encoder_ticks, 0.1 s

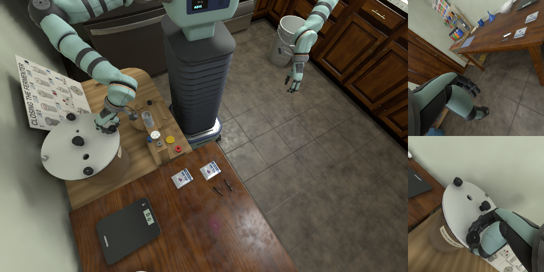R joints 35 87 -52 112 88 -113 164, 376 -499 238, 1 0 -100, 3 -100 0, 19, tips 2 21 102, 21 49 105, 3 57 106. L joints 62 86 -87 125 48 -44 79, 412 288 222, 0 0 -100, -97 26 0, 32, tips 13 -17 104, 17 -61 105, 3 -62 105. Torso joints 358. Base. Camera 788 -346 868, -38 23 -90, 38 92 7
2444,3037,1459,3317,3052,763,3918,19,2,21,102,21,49,105,3,57,106,2749,3029,1053,3472,2598,1543,2943,32,13,-17,104,17,-61,105,3,-62,105,358,0,0,2048

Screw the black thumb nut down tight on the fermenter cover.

2441,3042,1459,3319,3055,765,3918,24,5,18,102,21,54,105,4,61,106,2748,3030,1054,3475,2596,1541,2945,33,13,-16,104,17,-61,105,3,-62,105,358,0,0,2048
